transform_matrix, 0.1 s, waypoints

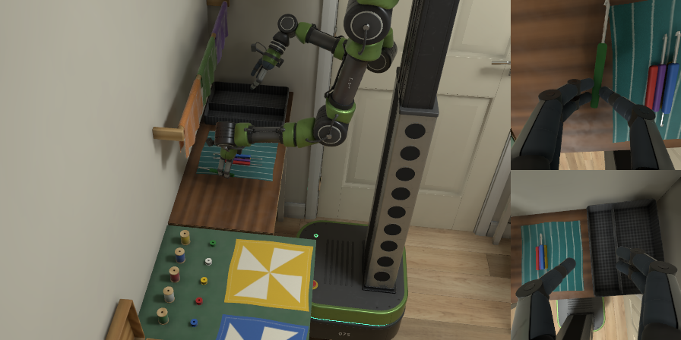R 436 -222 217, 50 0 -87, 0 -100 0, 59, tips 0 -39 145, 12 37 147, -12 37 147. L 492 119 52, 14 1 -99, -19 -98 -3, 7, tips 0 13 145, 12 -11 147, -12 -12 146. Base. Camera 181 1669 1506, 10 -73 -68, -99 -13 0
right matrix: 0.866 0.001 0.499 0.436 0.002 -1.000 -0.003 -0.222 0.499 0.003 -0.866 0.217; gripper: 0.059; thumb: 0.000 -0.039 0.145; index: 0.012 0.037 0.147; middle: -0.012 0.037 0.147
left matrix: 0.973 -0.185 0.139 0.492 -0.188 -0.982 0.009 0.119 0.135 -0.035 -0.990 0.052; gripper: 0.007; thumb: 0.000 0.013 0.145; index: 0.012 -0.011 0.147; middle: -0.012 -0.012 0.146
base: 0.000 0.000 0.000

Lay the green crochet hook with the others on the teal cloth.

right matrix: 0.865 0.007 0.501 0.436 0.008 -1.000 0.000 -0.222 0.501 0.004 -0.865 0.216; index: 0.012 0.038 0.146; middle: -0.012 0.038 0.146
left matrix: 0.990 -0.021 0.139 0.457 -0.022 -1.000 0.004 0.034 0.138 -0.007 -0.990 0.058; gripper: 0.000; thumb: 0.000 0.003 0.141; index: 0.012 -0.003 0.143; middle: -0.012 -0.005 0.143
